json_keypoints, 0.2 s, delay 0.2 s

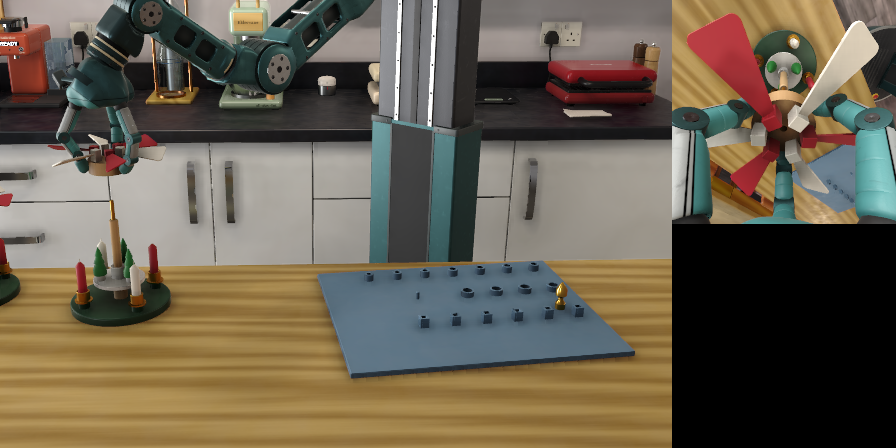R 673 -66 250, 0 0 -100, -93 38 0, 56, tips 0 -36 152, 31 18 152, -32 18 152. Base. Camera 1368 996 600, -71 -61 -35, -65 76 1
{"arm": {"points": [673.5, -66.1, 370.0, 708.6, -80.6, 250.0, 638.3, -51.9, 250.0], "thumb": [0.0, -36.4, 152.1], "index": [31.0, 17.9, 151.8], "middle": [-31.8, 18.4, 152.0]}, "base": [0.0, 0.0, 0.000]}

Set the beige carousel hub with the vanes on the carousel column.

{"arm": {"points": [673.1, -65.7, 325.9, 701.6, -77.4, 205.9, 644.7, -54.2, 205.9], "thumb": [0.0, -26.2, 149.4], "index": [17.0, 13.9, 147.8], "middle": [-16.8, 13.4, 148.0]}, "base": [0.1, 0.0, 0.000]}
